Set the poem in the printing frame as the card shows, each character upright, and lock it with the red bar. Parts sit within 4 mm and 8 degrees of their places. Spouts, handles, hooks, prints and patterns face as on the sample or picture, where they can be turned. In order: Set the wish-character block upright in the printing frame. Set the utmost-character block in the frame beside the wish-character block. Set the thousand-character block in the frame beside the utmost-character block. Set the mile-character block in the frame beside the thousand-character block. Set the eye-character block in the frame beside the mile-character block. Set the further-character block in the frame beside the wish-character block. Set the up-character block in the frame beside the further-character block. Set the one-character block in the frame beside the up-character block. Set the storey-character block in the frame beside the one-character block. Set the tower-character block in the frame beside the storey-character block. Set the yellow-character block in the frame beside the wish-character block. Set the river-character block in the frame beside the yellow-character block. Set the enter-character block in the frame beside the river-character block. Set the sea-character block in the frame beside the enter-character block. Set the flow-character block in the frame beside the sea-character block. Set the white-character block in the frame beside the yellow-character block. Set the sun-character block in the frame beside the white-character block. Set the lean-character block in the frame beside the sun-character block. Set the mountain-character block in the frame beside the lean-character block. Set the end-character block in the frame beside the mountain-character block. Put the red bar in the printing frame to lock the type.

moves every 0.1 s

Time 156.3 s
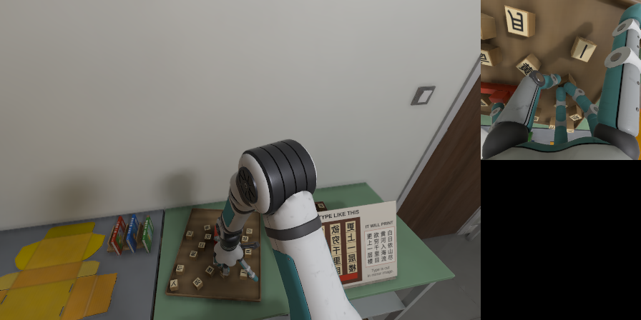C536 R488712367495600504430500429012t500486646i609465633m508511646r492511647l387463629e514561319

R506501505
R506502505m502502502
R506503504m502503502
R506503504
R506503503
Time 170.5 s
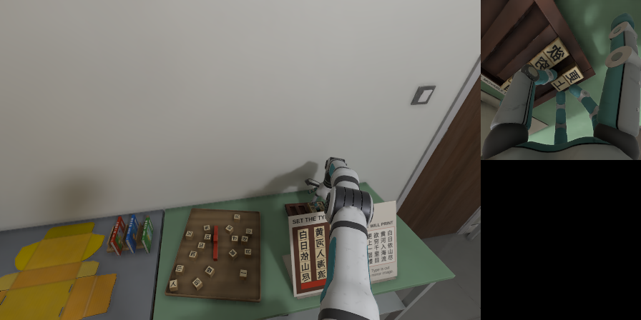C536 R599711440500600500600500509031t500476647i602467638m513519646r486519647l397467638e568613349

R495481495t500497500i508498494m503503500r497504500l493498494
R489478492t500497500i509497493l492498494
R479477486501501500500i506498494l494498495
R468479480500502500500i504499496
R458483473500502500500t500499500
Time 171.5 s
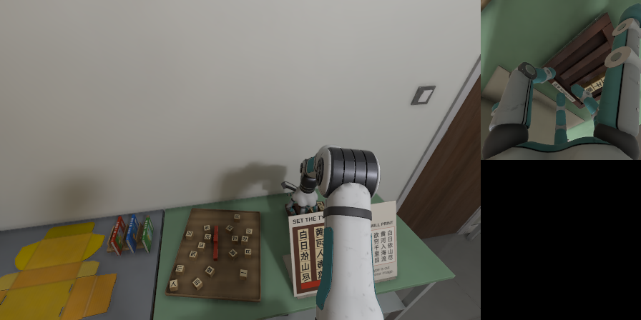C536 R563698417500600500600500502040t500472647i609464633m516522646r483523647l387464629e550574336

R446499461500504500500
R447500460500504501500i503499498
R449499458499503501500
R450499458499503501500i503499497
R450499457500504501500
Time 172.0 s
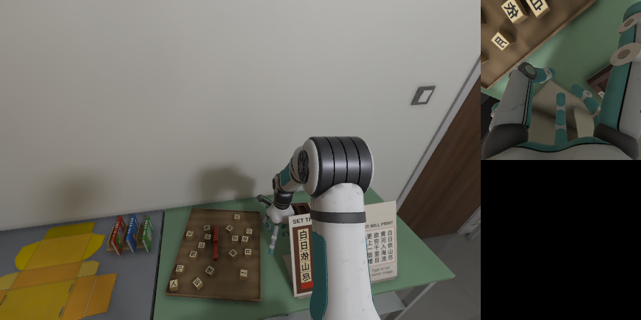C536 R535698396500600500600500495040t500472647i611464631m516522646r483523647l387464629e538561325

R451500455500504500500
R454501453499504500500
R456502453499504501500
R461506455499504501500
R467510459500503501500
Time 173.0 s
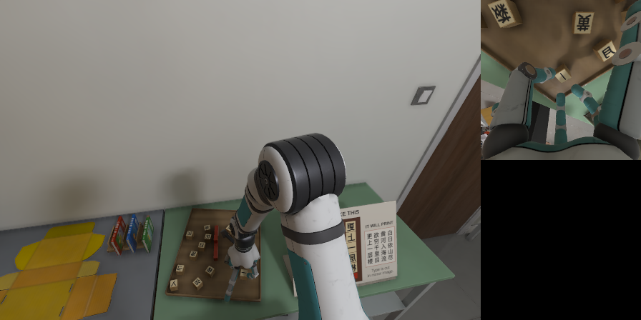C536 R502707361500600500599500485040t500472647i612463629m516522646r483523647l387464629e521556314

R501503498
hold
hold
R501499500500501500500
hold
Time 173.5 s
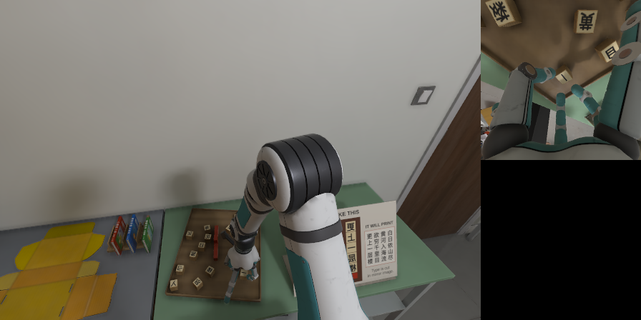C536 R502708360500600500599500484040t500472647i612463629m516522646r483523647l387464629e521556315

R501499500500500500500
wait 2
R502500499
hold
R502499500
hold
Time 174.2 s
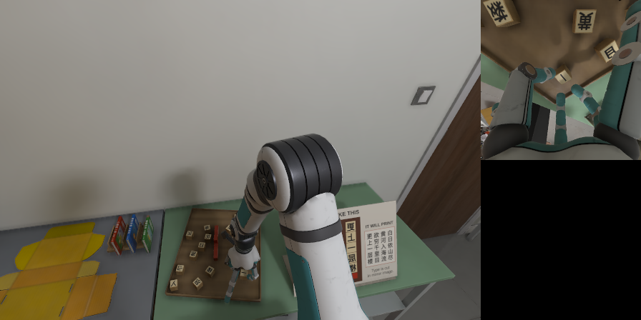C536 R503708361500600500599500484040t500472647i612463629m516522646r483523647l387464629e521556315

hold
hold
R502503500
R504506501
R504509502
R503510502
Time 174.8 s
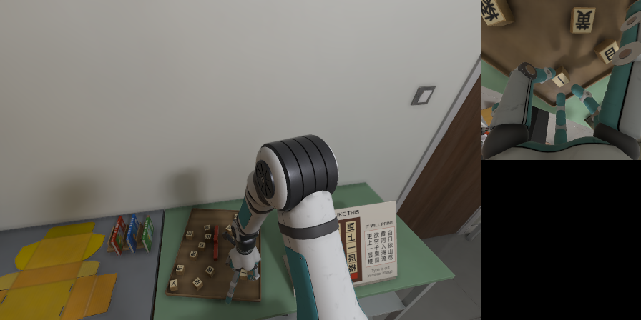C536 R503712361500600500599500485040t500472647i612463629m516522646r483523647l387464629e520558318

R502510501
R501508500t500502500m499499500r501498500
R501505499t500505500m497497500r503496500
R501502499t500505500r503496500
Rt500505500m498497500r503496500
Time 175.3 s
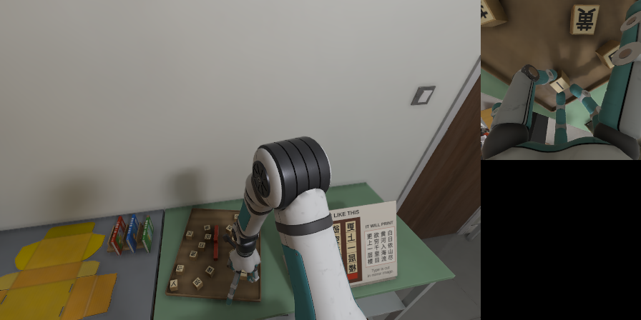C536 R504715362500600500599500485032t500477647i612463629m514520646r486519647l387464629e520560320

Rt500504500m498496500r503497500
Rt500501499i499500501m500499500r501499499l501500501
Rt500501499i498501502r501499499l502500502
R501500499r500499499l503501502
Ri498501502l501500501
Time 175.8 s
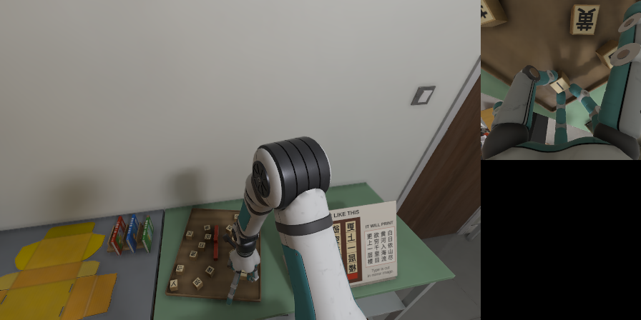C536 R504715362500600500599500484029t500478646i611464631m514519646r487518647l390464631e519560321

Rl501500501
Rl501500501
Rt500502499m499499499r500498499l501500501
Rt500503499i498500501m499498499r501498499l501501501
R501498499i497501502l502501502
R501496499i496501503
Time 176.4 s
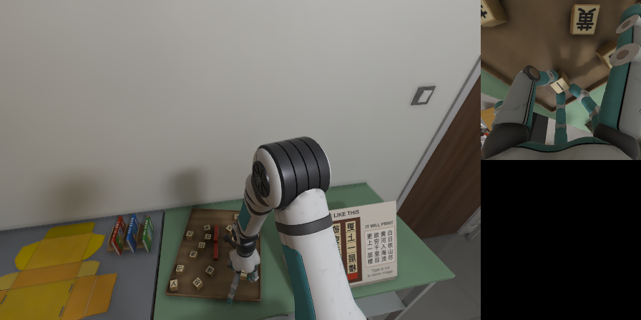C536 R504715361500600500599500485028t500478646i608465633m513518646r487518646l391464632e519560320

R501494500i495502504l502501502
R501489500i495502504l502501502
R501484500
R501482499
R501482499
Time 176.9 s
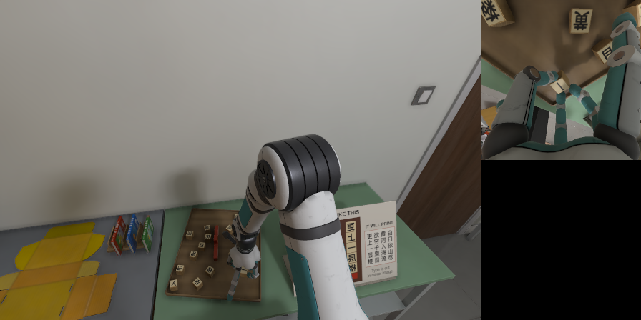C536 R504709362500600500599500485028t500479646i603467638m513518646r487518646l393465635e521557316

R501486499
R501491499
hold
hold
hold
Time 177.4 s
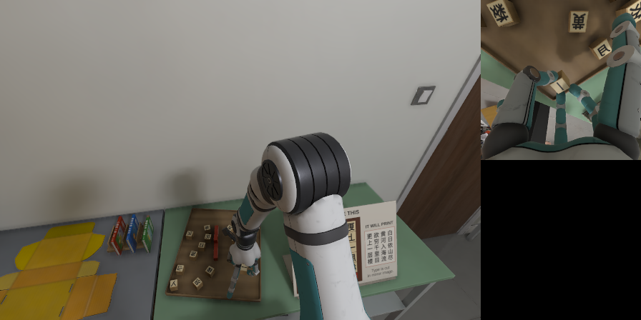C536 R504705362500600500599500484028t500479646i602467638m513518646r487518646l393466635e522554313

R502497501500499500500
R503495503500497500500
R506490510500493500500
R510486517500487500500
R515484527500480500500
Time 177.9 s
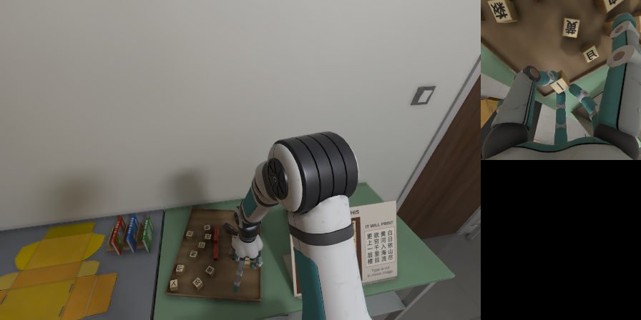C536 R507701367500600500600500499028t500479646i602467638m513518646r487518646l393466635e524554313

R521485533500473500500
R526489537500467500500
R530493538500464500500
R533496537500462500500
R535498534501462500500
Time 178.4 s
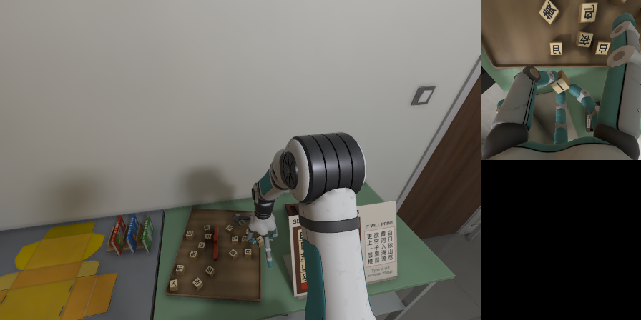C536 R521697387500600499581501558028t500479646i602467638m513518646r487518646l393466635e531557319

R536500531501461500500
R536499530501461499500
R537499528500461499500m500497499r500498500
R538499525500461500500
R540499523500461500500
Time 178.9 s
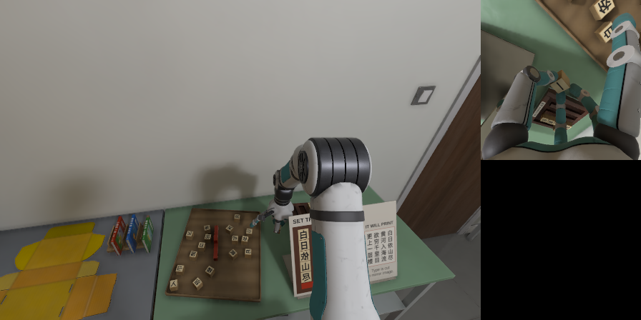C536 R538697401500600499530501595028t500478646i602467638m514518646r487518647l393466635e539563328

R540499522501461500500
R540500521501461499500
R541499520501461499500
R541499520501461500500
R542499519500461500500
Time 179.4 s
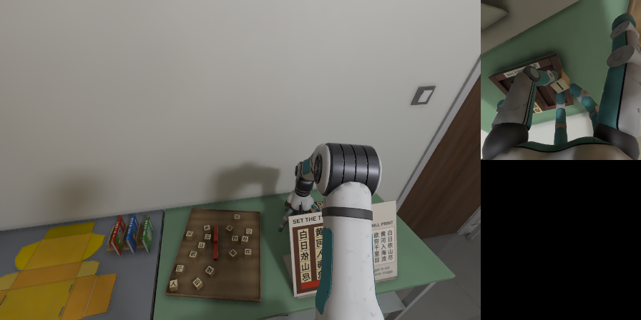C536 R562697414499600500453500588028t500478646i602467638m514518646r487518647l393466635e549570334

R542499519500461499500m499498499r500497499
R542499519501462499500
R542499518501462499500
R542500518500461500500
R540501519500462500500
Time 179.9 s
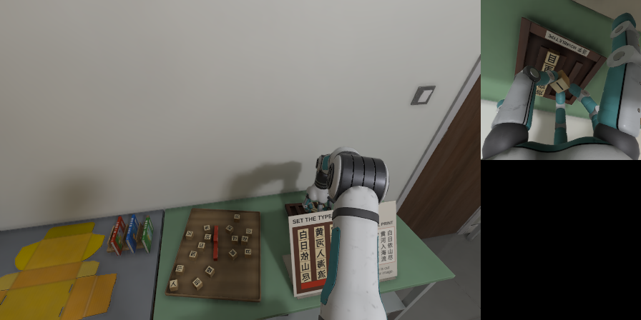C536 R584697424499600499407500536028t500478646i602467638m513518646r487517647l393466635e559581339

R538503519501464499500
R533506517501469499500
R526509514501475500500
R518513509501483500500
R510514505500490499500
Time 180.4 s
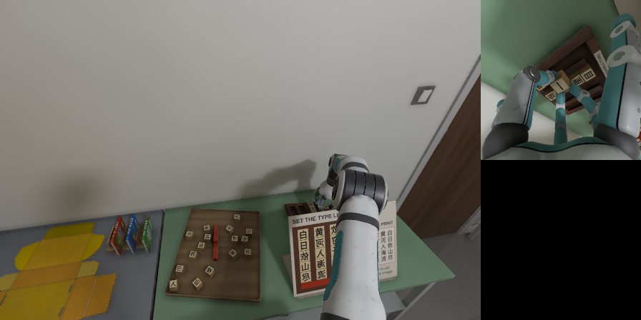C536 R598702432499600500400499491028t500478646i602467638m513518646r487517647l393466635e567595345

R505514502500495499500
R501514500
R500511499
R499507499
R499503499
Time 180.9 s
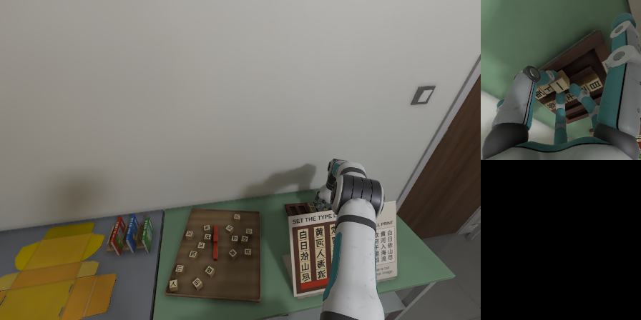C536 R599709433500600500401500488028t500478646i602467638m513518646r487517647l393466635e568601346

R499502498
hold
R500499499m499499500r501499499
hold
hold
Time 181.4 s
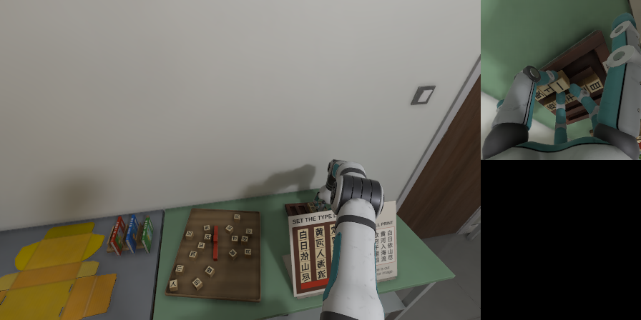C536 R599709432500600500401500488028t500478646i602467638m513518646r487518646l393466635e568601346

hold
hold
R499499499
R498498498
hold
hold
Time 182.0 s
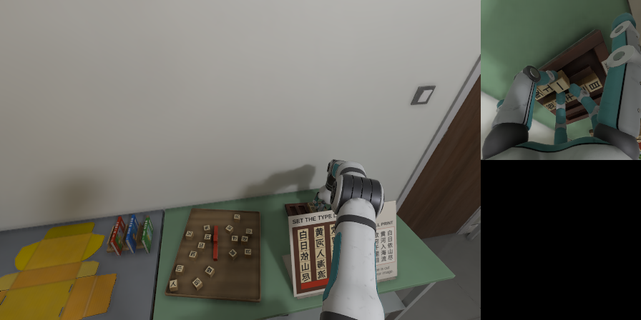C536 R599709432500600500401500488028t500478646i602467638m513518646r487518646l393466635e568601346

Rt500503499m499497499
hold
hold
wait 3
R500500500
hold
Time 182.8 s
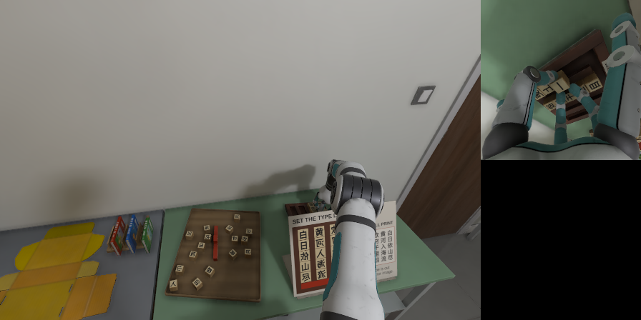C536 R599709432500600500401500488028t500479647i602467638m513518646r487518646l393466635e568601346

R500500500
R500500499
R500502499
R500504499
R499504500
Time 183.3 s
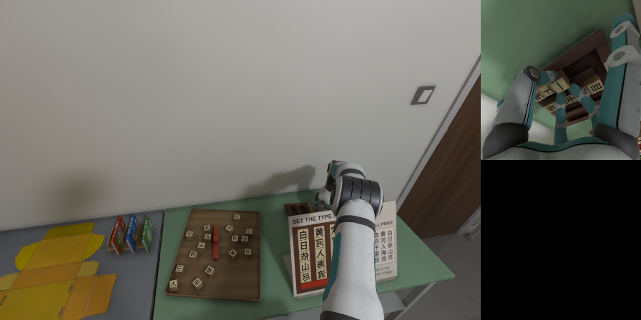C536 R599711433500600500401500488028t500479647i602467638m513518646r487518646l393466635e568602347

R499504500
R499502501
R500501501
R500500501
R499500501
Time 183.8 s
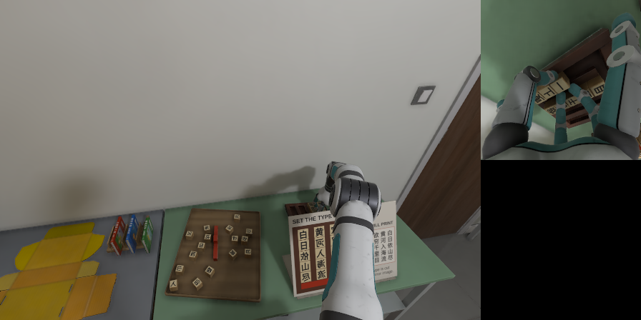C536 R599712433500600500401500488028t500479647i602467638m513518646r487518646l393466635e568604347

hold
hold
hold
Rt500502499m500499499
R500498499t500501500m500501500r500501500
Rt500499500
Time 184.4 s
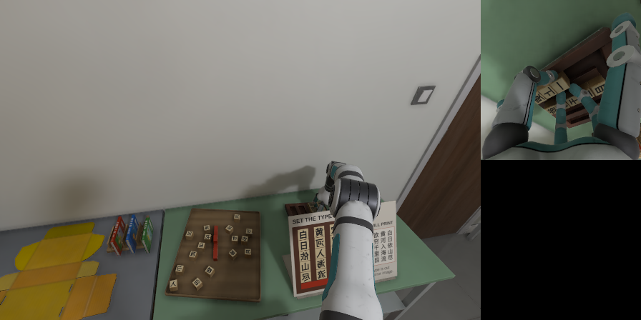C536 R599712434500600500401500488028t500478647i602467638m513518646r488518646l393466635e568605348

Rt500499500m501501500r499501500
Rt500499500r499501500
R499497499t500499500m501501500
R499492499r498502500
R498487498501501500500t500499500
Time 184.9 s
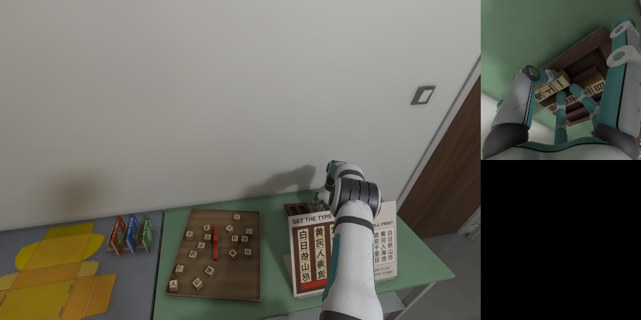C536 R599711434500600500401500488031t500476647i602467638m514519646r487519646l393466635e568604347

R495481497500503500500t500496499i505498497m502503500r497503500l497499498
R489478495500507500500i507497494l496498496
R478477491500514500500t500497500i508497494l496498496
R467479487500521500500i506498495
R457484484500528500500l496499496
